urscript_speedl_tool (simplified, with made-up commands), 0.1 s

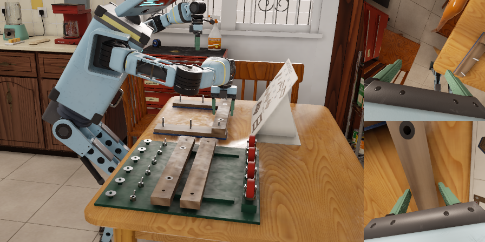R 193 536 1655, 0 100 0, 98 0 -18, 70. L 90 319 2171, 0 100 0, 2 0 -100, 110. Base. Camera 1338, 1 33 94, 100 -2 0

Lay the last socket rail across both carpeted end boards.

right: speedl(in_tool([-0.014, -0.003, -0.147, 0.00, 0.00, 0.00]), a=5)
right: rq_move(94)
left: speedl(in_tool([0.000, 0.000, 0.000, 0.00, 0.00, 0.00]), a=5)
left: rq_move(0)
set_base([0.000, 0.000, 0.00])
